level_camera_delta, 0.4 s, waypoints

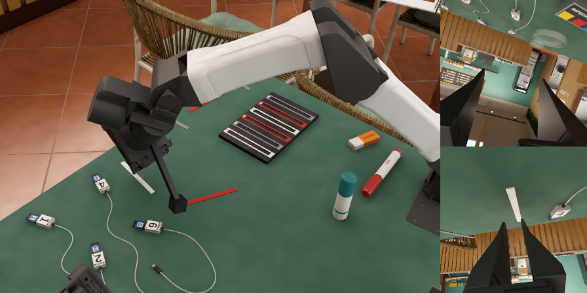R -144 673 648, -40 78 49, -75 4 -66, 21. L -179 572 273, -65 43 62, -63 14 -76, 75. Camera 701, 0 69 72, 100 0 0

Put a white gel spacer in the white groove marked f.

R491508503499501504500
